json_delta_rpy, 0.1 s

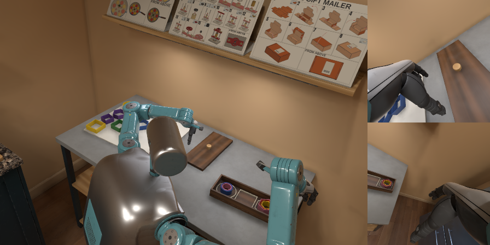R 436 -363 389, 0 0 -100, 100 0 0, 96, tips 15 -12 123, 21 106 124, 4 106 125. L 514 396 101, 0 0 -100, -70 -72 0, 61, tips 15 5 125, 15 -98 126, 6 -44 74. Base. Camera -190 -759 1110, 40 72 -56, 89 -45 6

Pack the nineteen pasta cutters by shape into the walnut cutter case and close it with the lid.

{"left": {"position": {"x": -8.9, "y": 22.5, "z": 0.1}, "rotation": {"roll": 0.1, "pitch": 0.0, "yaw": 2.3}}}
